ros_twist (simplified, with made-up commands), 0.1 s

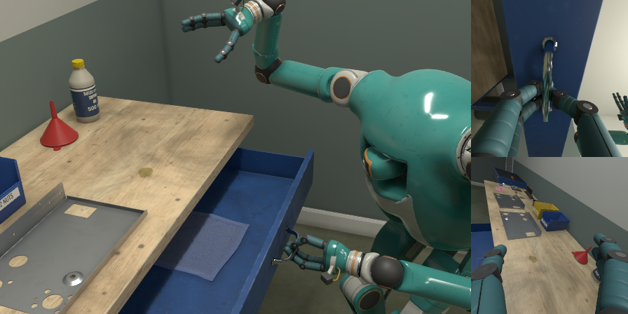R 468 -378 1226, 95 12 -29, 23 -89 39, 126, tips 0 -75 146, 12 74 147, -12 74 147. L 418 4 802, 61 -80 -3, 2 -3 100, 0, tips 0 1 143, 12 -3 145, -12 -4 145. Camera 952 875 1643, -36 -79 -50, -90 43 -3

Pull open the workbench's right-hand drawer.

right_twist: {linear: {x: 0.000, y: 0.000, z: 0.000}, angular: {x: 0.00, y: 0.00, z: 0.00}}
right_gripper: {position: 0.126}
right_thumb: {thumb_x: 0.000, thumb_y: 0.000, thumb_z: 0.000}
right_index: {index_x: 0.000, index_y: 0.000, index_z: 0.000}
right_middle: {middle_x: 0.000, middle_y: 0.000, middle_z: 0.000}
left_twist: {linear: {x: -0.138, y: 0.136, z: 0.000}, angular: {x: 0.00, y: 0.00, z: 0.00}}
left_gripper: {position: 0.000}
left_thumb: {thumb_x: 0.000, thumb_y: 0.000, thumb_z: 0.000}
left_index: {index_x: 0.000, index_y: 0.000, index_z: 0.000}
left_middle: {middle_x: 0.000, middle_y: 0.000, middle_z: 0.000}
